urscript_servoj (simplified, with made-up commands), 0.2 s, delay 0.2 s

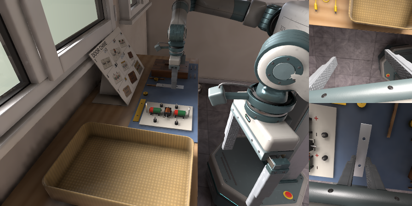R joints 100 30 -106 110 -86 77 92, 555 -114 828, -1 -1 -100, -24 -97 1, 25. L joints 105 74 -88 107 99 -104 35, 503 486 974, 0 0 -100, 0 -100 0, 128. Torso joints 591. Base. Camera 704 732 1351, -5 -80 -60, -100 6 0
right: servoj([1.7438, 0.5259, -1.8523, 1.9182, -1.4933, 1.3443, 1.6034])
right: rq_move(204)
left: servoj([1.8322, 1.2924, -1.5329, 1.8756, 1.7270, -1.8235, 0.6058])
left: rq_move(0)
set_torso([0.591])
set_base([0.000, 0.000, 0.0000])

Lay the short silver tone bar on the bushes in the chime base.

right: servoj([1.7010, 0.3013, -1.8206, 1.7555, -1.4892, 1.3419, 1.6705])
right: rq_move(255)
left: servoj([1.8334, 1.2918, -1.5320, 1.8768, 1.7286, -1.8245, 0.6078])
set_base([0.000, 0.000, -0.0001])
